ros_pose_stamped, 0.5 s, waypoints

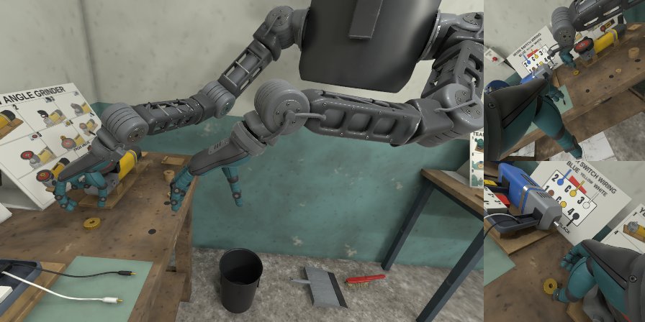R 636 -482 67, 0 -1 -100, 64 -77 0, 47, tips 15 16 124, 24 78 125, 6 78 125, -10 40 66. L 576 -175 164, 0 0 -100, -46 89 1, 96, tips 15 12 123, 21 -106 124, 4 -106 125, -13 -107 122. Base. Camera 891 15 427, -83 -35 -43, -43 90 10
right_pose: {position: {x: 0.6361, y: -0.4821, z: 0.0675}, orientation: {x: 0.941, y: 0.340, z: -0.001, w: 0.002}}
right_gripper: {position: 0.0467}
right_thumb: {thumb_x: 0.0148, thumb_y: 0.0159, thumb_z: 0.1240}
right_index: {index_x: 0.0238, index_y: 0.0777, index_z: 0.1252}
right_middle: {middle_x: 0.0062, middle_y: 0.0775, middle_z: 0.1253}
right_ring: {ring_x: -0.0099, ring_y: 0.0401, ring_z: 0.0660}
left_pose: {position: {x: 0.5763, y: -0.1751, z: 0.1643}, orientation: {x: 0.238, y: -0.971, z: -0.003, w: 0.001}}
left_gripper: {position: 0.0960}
left_thumb: {thumb_x: 0.0151, thumb_y: 0.0120, thumb_z: 0.1231}
left_index: {index_x: 0.0211, index_y: -0.1057, index_z: 0.1242}
left_middle: {middle_x: 0.0040, middle_y: -0.1062, middle_z: 0.1253}
left_ring: {ring_x: -0.0125, ring_y: -0.1069, ring_z: 0.1215}
base: {forward: 0.0000, left: 0.0000, turn_left: 0.000}

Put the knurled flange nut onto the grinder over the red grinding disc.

right_pose: {position: {x: 0.6361, y: -0.4791, z: 0.0106}, orientation: {x: 0.941, y: 0.338, z: -0.002, w: 0.003}}
right_gripper: {position: 0.0478}
right_thumb: {thumb_x: 0.0149, thumb_y: 0.0154, thumb_z: 0.1242}
right_index: {index_x: 0.0238, index_y: 0.0780, index_z: 0.1253}
right_middle: {middle_x: 0.0062, middle_y: 0.0778, middle_z: 0.1254}
right_ring: {ring_x: -0.0101, ring_y: 0.0402, ring_z: 0.0663}
left_pose: {position: {x: 0.5770, y: -0.1748, z: 0.1636}, orientation: {x: 0.238, y: -0.971, z: -0.002, w: 0.000}}
base: {forward: 0.0000, left: 0.0001, turn_left: 0.000}
